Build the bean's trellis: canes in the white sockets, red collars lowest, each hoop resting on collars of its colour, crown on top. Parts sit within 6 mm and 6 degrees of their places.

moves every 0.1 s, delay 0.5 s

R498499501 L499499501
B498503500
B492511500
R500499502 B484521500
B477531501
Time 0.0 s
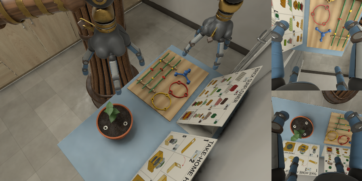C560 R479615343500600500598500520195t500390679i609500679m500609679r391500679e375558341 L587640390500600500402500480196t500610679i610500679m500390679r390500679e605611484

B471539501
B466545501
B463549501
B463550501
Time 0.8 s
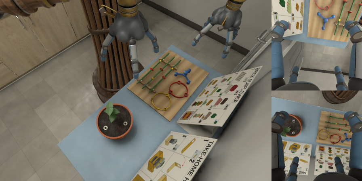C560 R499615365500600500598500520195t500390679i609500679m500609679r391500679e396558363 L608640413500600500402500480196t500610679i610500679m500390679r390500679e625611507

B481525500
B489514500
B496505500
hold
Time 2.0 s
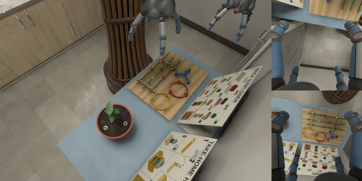C560 R522615390500600500598500520195t500390679i609500679m500609679r391500679e418558388 L630640438500600500402500480196t500610679i610500679m500390679r390500679e647611532

R499510502500497500500t500504500i496500500m500496500r504500500 L500499505
R499522504500493500500t500509500i491500500m500491500r509500500 L502499509500499500500
R499529504500488500500t500512500i488500500m500488500r512500500 L503499512500498500500
R499531503500484500500t500510500i489500500m500489500r511500500e500518499 L503499513500497500500
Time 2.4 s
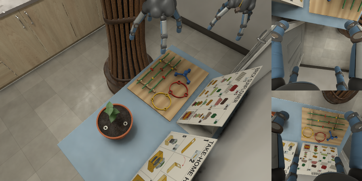C560 R522615390500600500598500520195t500390679i609500679m500609679r391500679e418558388 L630640438500600500402500480196t500610679i610500679m500390679r390500679e648611532

R498532503499482500500t500507500i489500500m500489500r511500500e500517500 L503499516500496500500e499499515
R498532503499482499500t500505500i489500500m500489500r511500500e500518500 L504499519500495500500e499497519
R498532503500482499500t500505500i489500500m500489500r511500500 L506498521500495500500
R499531504500482500500t500506500i489500500m500489500r511500500 L506498522500494500500
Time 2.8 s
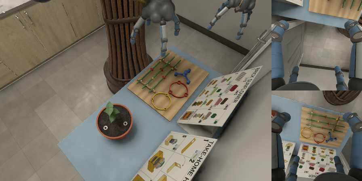C560 R522623391499600501595500530182t500399679i601500679m500601679r399500679e418564388 L632640441500600500402500478196t500610679i610500679m500390679r390500679e647612535

R499532504500482500500t500507500i489500500m500489500r511500500 L506499522500494500500
R499532503500482500500t500508500i489500500m500489500r511500500e502516501 L506499522500494500500e496499520
R499532502499483499500t500509500i489500500m500489500r511500500e501514501 L506499522500494500500e495499520
R499532503499483499500t500509500i489500500m500489500r511500500 L506499522500494500500e494500519
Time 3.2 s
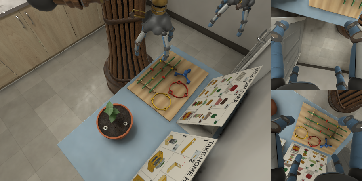C560 R522639392500600500581500559158t500408679i586500679m500586679r414500679e418571388 L634640450500600500404500471196t500610679i610500679m500390679r390500679e646611544

R498532504500482500500t500509500i488500500m500488500r512500500 L506499522500495500500e494499519
R498532504500482500500t500509500i488500500m500488500r512500500 L506499522501495500500e495497518
R499532503500482500500t500509500i488500500m500488500r512500500 L506499522501494500500
R499532502500482499500t500511500i488500500m500488500r512500500 L506499521500494500500
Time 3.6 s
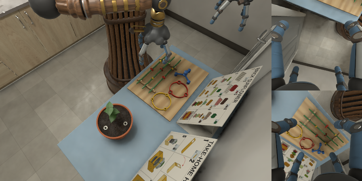C560 R522654393500600500562500578135t500418679i573500679m500573679r427500679e418579388 L638640459500600499408499462196t500610679i610500679m500390679r390500679e643612554

R499532501499482499500t500512500i487500500m500487500r513500500 L505499520500495500500
R498531499499482499500t500512500i487500500m500487500r513500500 L505499519500495500500
R498531496500483500500t500512500i487500500m500487500r513500500e505511502 L504499517500495500500
R499529492500483500500t500513500i487500500m500487500r513500500e505508501 L503499515500496500500e495497512
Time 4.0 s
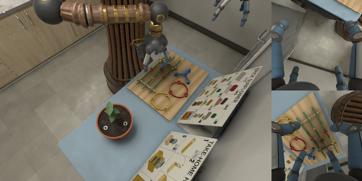C560 R522669394499600501537500593110t500430679i559500679m500559679r441500679e419586389 L641640469500600500411500454196t500610679i610500679m500390679r390500679e640612563

R499525489499485499500t500513499i487500499m500487499r513500499e505507501 L503499513501497500500
R498521487499488499500t500513499i487500499m500487499r513500499 L502499511
R498514488500493500500t500513500i487500500m500487500r513500500 L501499509500499500500
R498509491500497500500t500512500i495500500m500495500r505500500 L501499507
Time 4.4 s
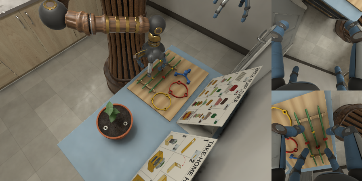C560 R522683393499600501511500599080t500445679i544500679m500544679r456500679e419592390 L643640476500600499415499447196t500610679i610500679m500390679r390500679e636613571

R499504496t500511500i495500500m500495500r505500500 L501499505
Rt500509500i498500500m500498500r502500500
Rt500505497i488500495m500488495r512500495
Rt500501500i498500500m500498500r502500500
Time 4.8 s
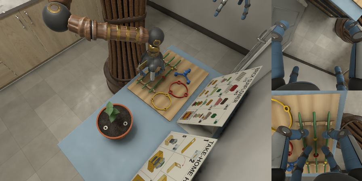C560 R522691387499600501495499600049t500461679i530500679m500530679r470500679e421595391 L645640480499600500416499445196t500610679i610500679m500390679r390500679e634612575

Rt500501500i498500499m500498499r502500499
Rt500510497i490500495m500490495r510500495
Rt500500501i503500501m500502501r498500501 L498498501
R498498501t500499500i500500501m500500501r500500501 L497498502
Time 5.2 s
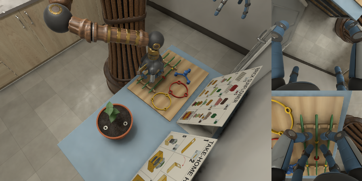C560 R522692387500600500495500600032t500471677i523500677m500523677r477500677e421595391 L645640481499600500416499445196t500610679i610500679m500390679r390500679e634612576

Rt500504498i494500497m500494497r506500497
Rt500500501i504500502m500505502r495500502
Rt500502500i499500499m500499499r501500499
Rt500497503i508500504m500508504r492500504
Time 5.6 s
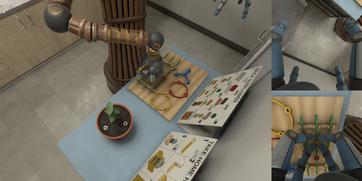C560 R522692387500600500495500600022t500477676i518500675m500518675r482500675e421595391 L645640481499600500416499445196t500610679i610500679m500390679r390500679e634612576

R500503501t500499501i505500502
R500510501
R500516501
R500518501m500501500r499500500
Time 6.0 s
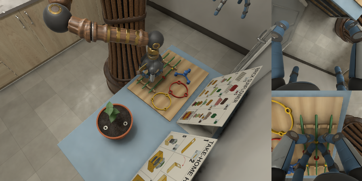C560 R521692387500600500495500600026t500475678i521500677m500521677r479500677e420595391 L645640481499600500416499445196t500610679i610500679m500390679r390500679e634612576

R499516501
R499513501
R499508501
hold
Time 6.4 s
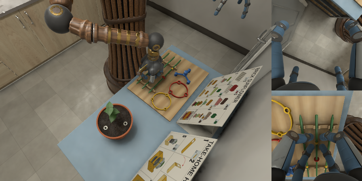C560 R522696387500600500495500600031t500474679i525500679m500525679r475500679e421598391 L645640481499600500416499445196t500610679i610500679m500390679r390500679e634612576

hold
hold
Rt500505500i495500500m500495500r505500500
hold
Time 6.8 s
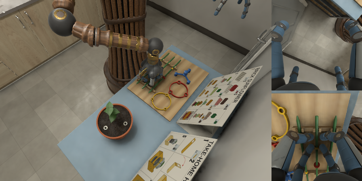C560 R522702387500600500495500600032t500474679i526500679m500525679r475500679e422602392 L645640481499600500416499445196t500610679i610500679m500390679r390500679e634612576

Rt500505500i495500500m500495500r505500500
Rt500505500i495500500m500494500r506500500
Rt500505500i495500500m500495500r505500500
Rt500505500i495500500m500494500r506500500
Rt500505500i494500500m500494500r506500500
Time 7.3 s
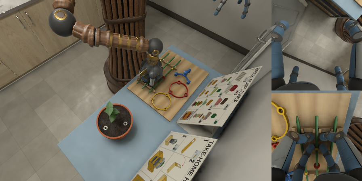C560 R522702387500600500495500600024t500478679i522500679m500522679r478500679e422602392 L645640481499600500416499445196t500610679i610500679m500390679r390500679e634612576

Rt500501500i498500499m500498499r502500499
Rt500508495i487500492m500487492r512500492
Rt500515490i477500484m499476484r523500484
Rt500517489i476499484m499475483r524501484
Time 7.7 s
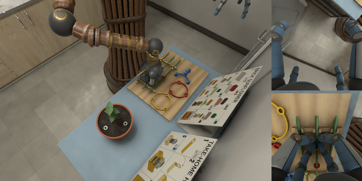C560 R522702387500600500495500600015t500483679i518500679m500518680r483500679e422602392 L645640481499600500416499445196t500610679i610500679m500390679r390500679e634612576

Rt500512492i482499488m498482488r518502488
R499500501t500512493i481498488m498481488r519502488
Rt500512492i480498487m498480487r520502487
Rt500513492i479498486m498479486r521503486
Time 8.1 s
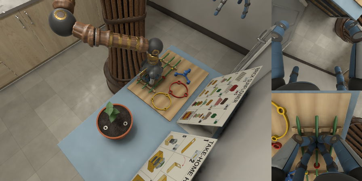C560 R522702387500600500495500600004t500488677i512501677m501512677r488499676e422601392 L645640481499600500416499445196t500610679i610500679m500390679r390500679e634612576

Rt500514491i478498485m498478485r522503485
Ri477498484m498477484r523503485
R498493500t500515490i476498483m498476483r523503484
R498480500499499499500e498488497
R496466498496497499500e495476494
R490457494492494499500i475499483r524501483
R485456490489491499500
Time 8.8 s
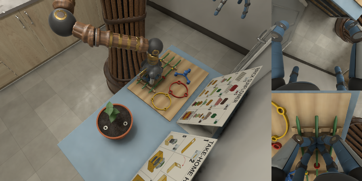C560 R522702387500600500495500600003t500489676i512501676m501512677r489499676e422602392 L645640481499600500416499445196t500610679i610500679m500390679r390500679e634612576

R482459487486490499500
R480464486485489499500
R479466485485489499500e477469500
R478467484485489499500m499475482e475468501
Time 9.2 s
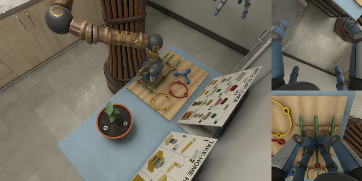C560 R521692386501600495492505600003t500489676i512501676m501512677r489499676e418592390 L645640481499600500416499445196t500610679i610500679m500390679r390500679e634612576

R478467483484489498500 Le502499498
R478467484484489498500
R478465483485489499500
R477469484485489499500
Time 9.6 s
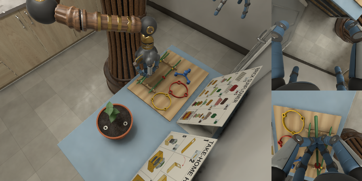C560 R513675379505597475477526594003t500489676i512501676m501512677r489499676e407579389 L645640481499600500416499445196t500610679i610500679m500390679r390500679e634612576

R477468482484489498500
R476469482484489498500
R476470482485489499500
R475470481485489498500
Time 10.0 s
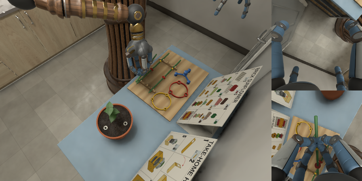C560 R503658370514586452461550578003t500489676i512501676m501512677r489499676e394565392 L645640481499600500416499445196t500610679i610500679m500390679r390500679e634611576

R475470480484489498500
R474472480484489498500
R474472480484489498500
R473473479484489498500
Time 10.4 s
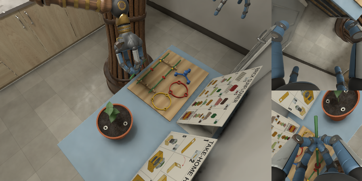C560 R495645362524574438452565559003t500489676i512501676m501512677r489499676e378556399 L645640481499600500416499445196t500610679i610500679m500390679r390500679e634611576

R472475478484489498500
R471476477484489498500
R471477476484489497500
R471478476484488497500
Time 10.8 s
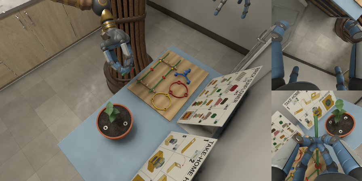C560 R484630351539555426445578530003t500489676i512501676m501512677r489499676e360552410 L645640481499600500416499445196t500610679i610500679m500390679r390500679e634611576

R470479475484488498500
R471479473484489498500
R472480471484489497500
R475482470484489497500
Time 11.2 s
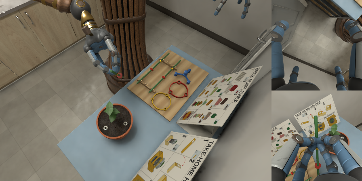C560 R472619341552536423444583501003t500489676i512501676m501512677r489499676e343555425 L645640481499600500416499445196t500610679i610500679m500390679r390500679e634612576

R479485470485490498500
R485488469487491498500
R495493464488491498500
R503498462489492498500
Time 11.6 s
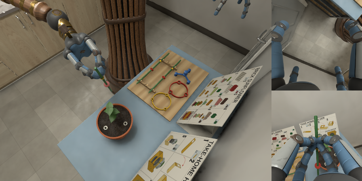C560 R461609329566517427448581472003t500489676i512501676m501511677r489499676e332572439 L645640481499600500416499445196t500610679i610500679m500390679r390500679e634611576

R509502469493496498500
R511503479497499499500
R507500490
R502499497
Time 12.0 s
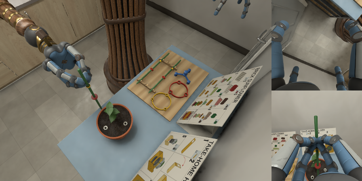C560 R455604315577502436456574449003t500489676i512501677m501511677r489499676e335600441 L644640481499600500416499445196t500610679i610500679m500390679r390500679e634611576

R500498500
hold
hold
R500500501
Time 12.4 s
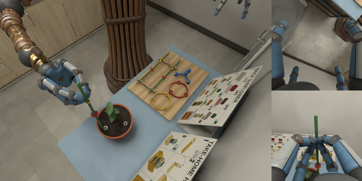C560 R459605304580497440459571442003t500489676i512501677m501511677r489499676e345611434 L645640481499600500416499445196t500610679i610500679m500390679r390500679e634611576

R501503503501501499500
R502507504503501499500
R502508504503500500500
R501508503
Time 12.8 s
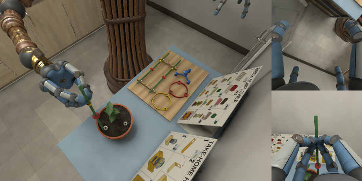C560 R459605304579497439459571443003t500489676i512501677m501511677r489499676e346611434 L645640481499600500416499445196t500610679i610500679m500390679r390500679e634611576

R500509502
R500511501
R499519501
R499528501
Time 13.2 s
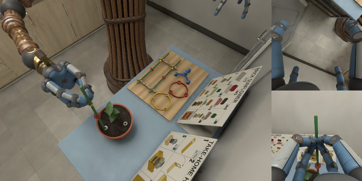C560 R460608305579499439459573445003t500489676i512501677m501511677r489499676e345611434 L645640481499600500416499445196t500610679i610500679m500390679r390500679e634611576

R499533501
R500534501
R500528500e510518504
R500518501e507510501
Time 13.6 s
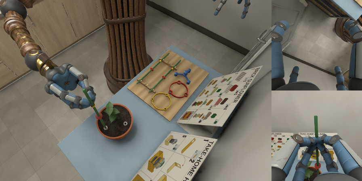C560 R460614305579499439459573445003t500489676i512501677m502511677r489499676e347616435 L645640481499600500416499445196t500610679i610500679m500390679r390500679e634611576

R499508501e504505501
Re502502500
hold
hold
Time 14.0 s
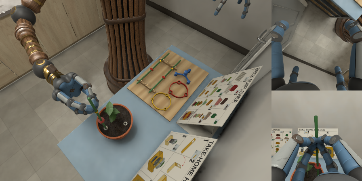C560 R461627305579499439459573445003t500489676i512501677m502511676r489499676e352627438 L645640481499600500416499445196t500610679i610500679m500390679r390500679e634612576

Ri476499483m498476483
Rt500508494i484499489m498484489r515501489
Rt500495500i501499498m498501498r499501498
Rt500487503i512499502m498513502r487501502
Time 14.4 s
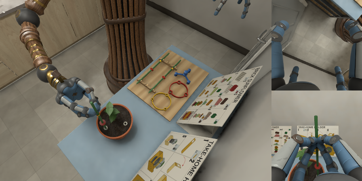C560 R461630305579499439459573445003t500489676i512501677m502511676r489499676e353629439 L645640481499600500416499445196t500610679i610500679m500390679r390500679e634611576

Rt500485504i514500503m499515503r485502503
Rt500488503i512500503m499515503r485502503
Rt500496501m500507502r493500502
Rm500501501r498500501
R497499502m500499500
R490500509r501500500
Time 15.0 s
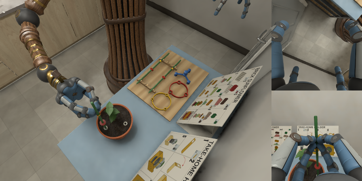C560 R461630305579499439459573445022t500478678i520500677m500520677r480500677e353629439 L645640481499600500416499445196t500610679i610500679m500390679r390500679e634611576

R483500517
R486503528501499501500
R496507536502497502500
R510511538504493506500
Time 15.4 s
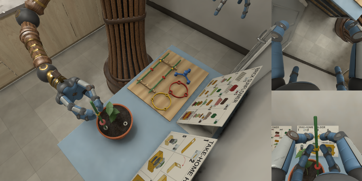C560 R460630305579499439459573445033t500474679i526500679m500526679r473500679e353629439 L645640481499600500416499445196t500610679i610500679m500390679r390500679e634611576

R521513538506489509500
R526514536507487511500
R528514535506486512500
R528513534506486513500
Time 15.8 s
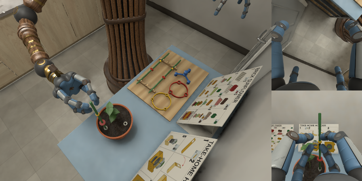C560 R456632316580501440458573446032t500474679i526500679m500526679r474500679e346628448 L645640481499600500416499445196t500610679i610500679m500390679r390500679e634611576

R528513534506487513500e499444469
R528512535505487513500e506446467
R528512535504486513500e512450467
R528513534504486513500
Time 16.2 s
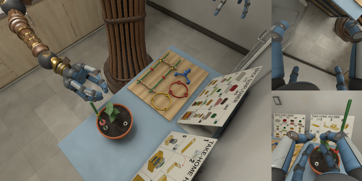C560 R467639332588518455457571445032t500474679i526500679m500526679r474500679e339611443 L645640481499600500416499445196t500610679i610500679m500390679r390500679e634611576

R528513534503487513500
R528513534502487514500
R528513534502487514500
R528513534501487514500
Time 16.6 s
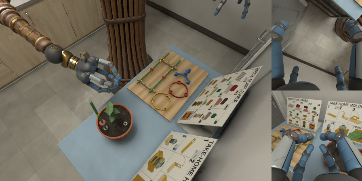C560 R479646348589538475455567441032t500474679i526500679m500526679r474500679e340588430 L645640481499600500416499445196t500610679i610500679m500390679r390500679e634611576

R528513534500487514500
R528512535500487514500
R528513535499487513500e559459472
R528513535499487513500e566461475
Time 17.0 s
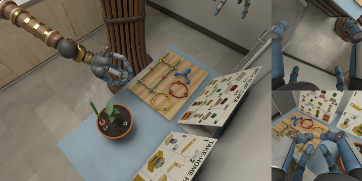C560 R492653363583556493454560435032t500474679i526500679m500526679r474500679e352568415 L645640481499600500416499445196t500610679i610500679m500390679r390500679e634611576

R529513535498487514500
R529513535497487514500
R528513535496487513500e572476489
R528513535496487513500e567487492
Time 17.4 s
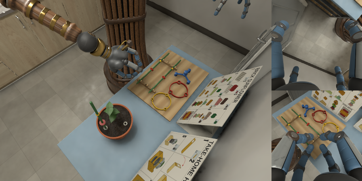C560 R506661380568573509457549424032t500474679i526500679m500526679r474500679e374549402 L645640481499600500416499445196t500610679i610500679m500390679r390500679e634611576

R528513536495487513500e565493495 L498498501
R528514536494487513500e563499497
R528514536494487512500e557508498
R528513536493488511500e553516499
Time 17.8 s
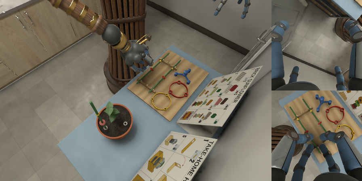C560 R517667394551584516463539416032t500474679i526500679m500526679r474500679e406535395 L645640481499600500416499445196t500610679i610500679m500390679r390500679e634612576

R528514536493488511500e550525499
R528514536492487511500e547533499
R528515536491487511500e549536502
R528517536491488510500e558528510
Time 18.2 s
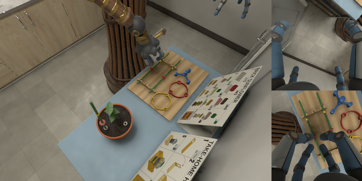C560 R530674411529594517477524406032t500474679i526500679m500526679r474500679e433534393 L645640481499600500416499445196t500610679i610500679m500390679r390500679e634611576

R527519535491489509500
R523520531493491506500
R517520525495494504500
R510516516497497502500
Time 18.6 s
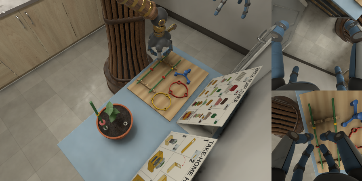C560 R541680425512599510491512401032t500474679i526500679m500526679r474500679e454547393 L645640481499600500416499445196t500610679i610500679m500390679r390500679e634611576

R505510509
R501505505
hold
hold
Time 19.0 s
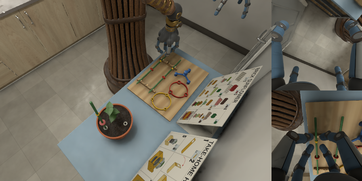C560 R552690438500600500504500400032t500474679i526500679m500526679r474500679e477554401 L645640482499600500416499445196t500610679i610500679m500390679r390500679e634611576

hold
R499506500500499500500
R498513499
R498517500500499499500
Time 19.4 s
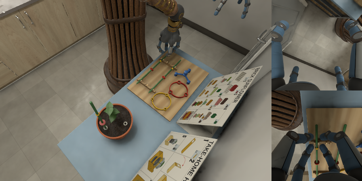C560 R553693440500600500504500400032t500474679i526500679m500526679r474500679e481556403 L645640481499600500416499445196t500610679i610500679m500390679r390500679e634611576

R498517501
R498514501
R499510501e498516498
R499505501
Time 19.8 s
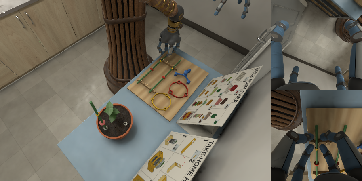C560 R553695439499600500505500400032t500474679i526500679m500526679r474500679e481559403 L645640481499600500416499445196t500610679i610500679m500390679r390500679e634611576

hold
hold
hold
Rt500506500i495500500m500495500r505500500
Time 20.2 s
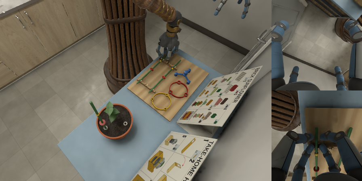C560 R553702439500600500506500400032t500474679i526500679m500526679r474500679e481564402 L645640481499600500416499445196t500610679i610500679m500390679r390500679e634611576

hold
Rt500506500i495500500m500495500r506500500
Rt500506500i495500500m500495500r506500500
Rt500506500i495500500m500495500r506500500
Rt500506500i495500500m500495500r506500500
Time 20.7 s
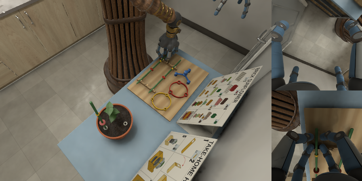C560 R553702439500600500506500400028t500477679i524500679m500524679r475500679e481565402 L645640481499600500416499445196t500610679i610500679m500390679r390500679e634611576

Rt500500499i494500500m500494500r507500499
Rt500502498i499500499m500498499r503500498
Rt500510494i488500493m500488493r513500492
Rt500517491i480500487m500480487r521501487
